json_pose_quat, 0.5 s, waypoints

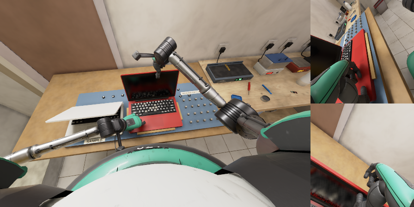R 519 -66 1064, 2 0 -100, 100 0 2, 27, tips 17 18 106, 16 77 107, 6 43 74, -10 40 66, -21 39 59. L 290 77 877, 20 7 -98, -35 94 -1, 13, tips 17 -27 106, 17 -66 107, 6 -43 74, -10 -40 66, -21 -39 59. Base. Head -7 58. Camera 69 -7 1465, 53 -6 -85, -11 -99 0
{"right": {"position": [0.519, -0.066, 1.064], "rotation": [0.009, 0.706, 0.708, 0.007], "gripper": 0.027, "thumb": [0.017, 0.018, 0.106], "index": [0.016, 0.077, 0.107], "middle": [0.006, 0.043, 0.074], "ring": [-0.010, 0.040, 0.066], "little": [-0.021, 0.039, 0.059]}, "left": {"position": [0.290, 0.077, 0.877], "rotation": [0.105, -0.177, 0.978, 0.016], "gripper": 0.013, "thumb": [0.017, -0.027, 0.106], "index": [0.017, -0.066, 0.107], "middle": [0.006, -0.043, 0.074], "ring": [-0.010, -0.040, 0.066], "little": [-0.021, -0.039, 0.059]}, "base": [0.000, 0.000, 0.000], "head": [-0.114, 1.004]}

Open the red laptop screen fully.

{"right": {"position": [0.564, -0.067, 1.051], "rotation": [-0.020, 0.708, 0.706, -0.025], "gripper": 0.025, "thumb": [0.014, 0.021, 0.105], "middle": [0.006, 0.044, 0.074]}, "left": {"position": [0.289, 0.079, 0.868], "rotation": [0.102, -0.177, 0.979, 0.023], "gripper": 0.019, "thumb": [0.019, -0.025, 0.108], "index": [0.015, -0.074, 0.112], "ring": [-0.010, -0.040, 0.065]}, "head": [-0.113, 1.003]}
